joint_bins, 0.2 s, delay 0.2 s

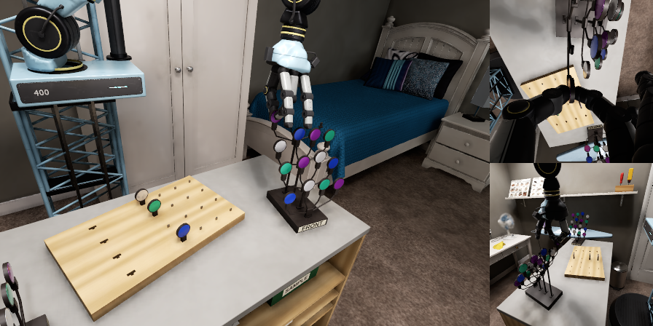R joints -72 40 -39 92 16 58 37, 585 465 317, 9 -15 -98, 99 -11 11, 0, tips 0 -12 175, 30 99 175, 0 10 177, -30 101 174. Torso joints 653. Base. Camera 1136 -11 573, -70 50 -51, 53 84 9

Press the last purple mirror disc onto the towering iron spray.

127 125 127 128 127 130 128 1 128 128 128 128 128 128 128 128 128 128 128 128 128 128 128 128
